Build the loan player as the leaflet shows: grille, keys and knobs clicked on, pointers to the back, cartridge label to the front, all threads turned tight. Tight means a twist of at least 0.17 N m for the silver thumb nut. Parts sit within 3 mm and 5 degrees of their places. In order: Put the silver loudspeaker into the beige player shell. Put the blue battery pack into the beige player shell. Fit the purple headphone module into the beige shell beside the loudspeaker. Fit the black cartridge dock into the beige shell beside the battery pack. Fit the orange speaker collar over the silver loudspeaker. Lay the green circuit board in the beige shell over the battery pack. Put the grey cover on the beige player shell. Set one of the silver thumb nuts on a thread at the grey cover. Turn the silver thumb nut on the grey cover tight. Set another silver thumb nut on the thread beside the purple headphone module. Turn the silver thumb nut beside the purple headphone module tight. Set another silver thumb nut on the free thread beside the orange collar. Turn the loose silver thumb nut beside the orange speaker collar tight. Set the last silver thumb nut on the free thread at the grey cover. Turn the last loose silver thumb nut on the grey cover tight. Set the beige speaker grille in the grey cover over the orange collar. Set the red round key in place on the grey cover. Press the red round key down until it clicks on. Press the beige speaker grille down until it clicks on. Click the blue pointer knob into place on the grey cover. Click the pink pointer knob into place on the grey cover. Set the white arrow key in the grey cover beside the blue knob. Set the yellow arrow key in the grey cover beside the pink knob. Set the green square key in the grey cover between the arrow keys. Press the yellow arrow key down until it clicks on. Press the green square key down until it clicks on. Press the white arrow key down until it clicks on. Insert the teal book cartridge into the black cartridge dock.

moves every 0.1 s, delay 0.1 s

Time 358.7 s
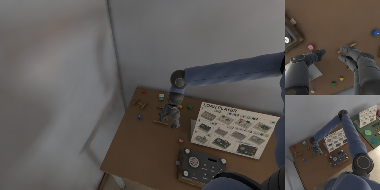C548 R539697371498600502436498576039t500469676i515531678m485530678e641572353

R475496561501497500500t500501500i500499500m500499500e467498523
R475497561501496500500t500504500i500498500m500497500e465498523
R475498561501496500500t500498501i500500501m500500501
R475500560501496500500
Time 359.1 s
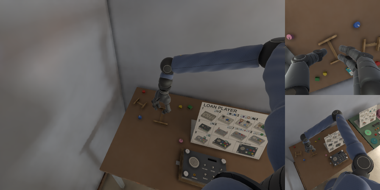C548 R528697397498600501432498573033t500472676i515529677m485528678e627570363

R475500561501497500500e459501521
R475501561502497499500e455501521
R475502561502496499500e453502519
R475504560502496500500e450506518
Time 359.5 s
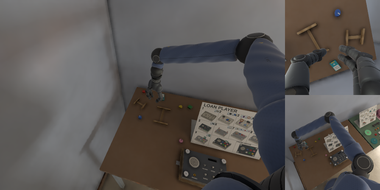C548 R520697420499600500429499570036t500470676i515529678m485528678e610570372

R476506561502496500500e444506518
R476509560502496500500e441509515
R477511557502497500500e435512514
R479516552502497499500
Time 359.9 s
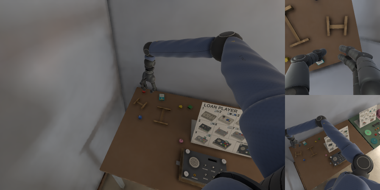C548 R508701449499600500424499565036t500470676i515529678m485528678e587572380

R482519543502497499500
R487521531
R494519516503498500500
R498514506
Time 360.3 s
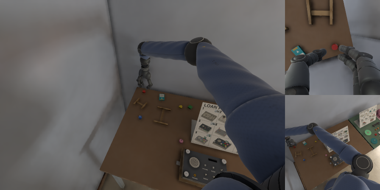C548 R502710466499600499422500563036t500470676i515529678m485528678e561579382

R501507500
R500502498501500499500
R500499498
hold
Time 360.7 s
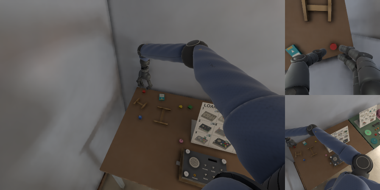C548 R502713467500600501421499562036t500470676i515529678m485528678e558582382

hold
hold
hold
R500498497
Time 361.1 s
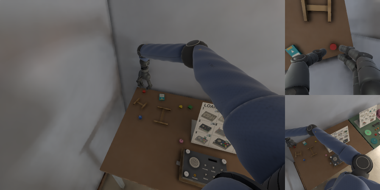C548 R502714467500600501421499562036t500470676i515529678m485528678e558582382

hold
hold
hold
R499502498
R498506498
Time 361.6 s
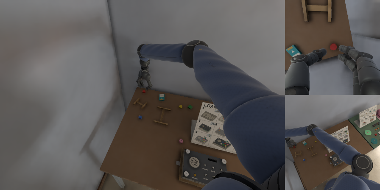C548 R502713467500600501421499562036t500470676i515529678m485528678e558582382

R498509498
R498509499500500501500
R499512499
R500515498500500500500
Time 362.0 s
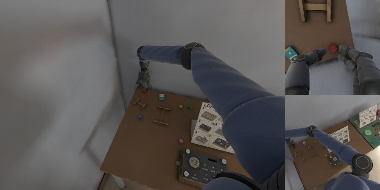C548 R501717467499600501421499562036t500470676i515529678m485528678e556585381

R499514498
R499510498
R500507498
R501505498
